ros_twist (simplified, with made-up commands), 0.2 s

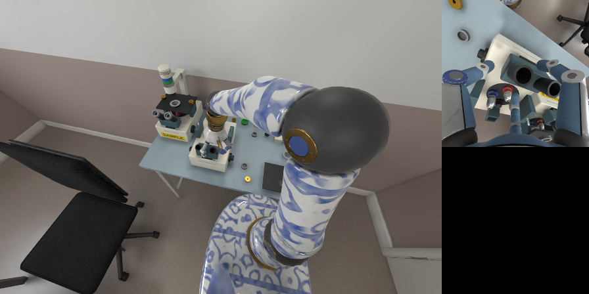R 362 263 172, 0 9 -100, 6 99 9, 82, tips 0 -48 146, 43 24 146, -43 24 146. Base. Camera 10 165 716, 55 11 -83, 19 -98 0

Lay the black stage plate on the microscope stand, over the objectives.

twist: {linear: {x: 0.003, y: -0.055, z: 0.134}, angular: {x: 0.00, y: 0.01, z: -0.15}}
gripper: {position: 0.083}
thumb: {thumb_x: 0.000, thumb_y: -0.009, thumb_z: 0.000}
index: {index_x: 0.000, index_y: 0.000, index_z: 0.000}
middle: {middle_x: -0.005, middle_y: 0.003, middle_z: 0.000}
cmd_vel: {linear: {x: 0.000, y: 0.000}, angular: {z: 0.00}}
